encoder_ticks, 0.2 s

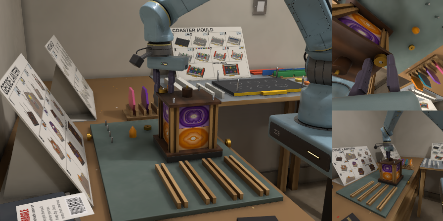R joints -35 46 -62 100 24 74 67, 569 -39 179, 0 -1 -100, 77 -64 0, 30. Torso joints 529. Base. Camera 806 905 406, -25 -92 -29, -97 26 0
1652,2566,1341,3186,2321,2893,2806,30,529,0,0,2048

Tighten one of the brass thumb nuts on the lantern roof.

1652,2566,1341,3186,2321,2893,2805,0,529,0,0,2048
